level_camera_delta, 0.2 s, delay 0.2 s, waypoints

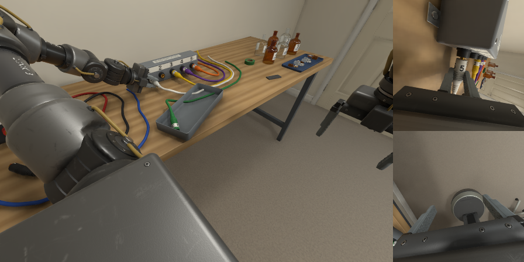R 344 276 238, 0 100 0, 62 0 -79, 110. L -201 369 712, 51 54 67, 45 -83 33, 24. Camera 1227, 0 70 72, 100 0 0

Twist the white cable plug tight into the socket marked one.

R499500501500500500500 L495500504503503495476
